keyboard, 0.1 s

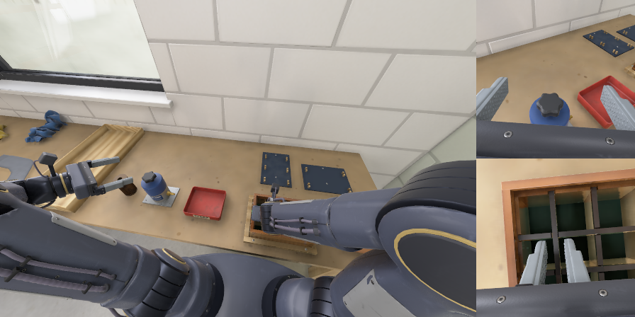R 110 604 260, 8 90 43, 99 0 -17, 20. L -392 419 334, 65 36 67, 70 3 -71, 110. Base. Camera 672, 0 74 68, 100 0 0

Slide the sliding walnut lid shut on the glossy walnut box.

R> d4 r14 s1
